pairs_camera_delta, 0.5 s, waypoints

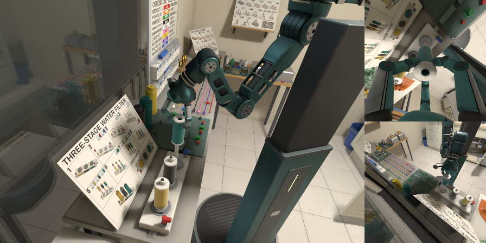R -10 -1 793, -8 83 55, 100 8 3, 37, tips 0 -26 150, 23 13 151, -24 14 151. Base. Camera 697, 9 -82 -56

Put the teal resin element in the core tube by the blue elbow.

position x=-2 y=+23 z=+17 grip=-15 thumb thumb_x=+0 thumb_y=+27 thumb_z=-14 index index_x=-38 index_y=-16 index_z=-26 middle middle_x=+41 middle_y=-22 middle_z=-32 | base forward=+0 left=+0 turn_left=+0.0
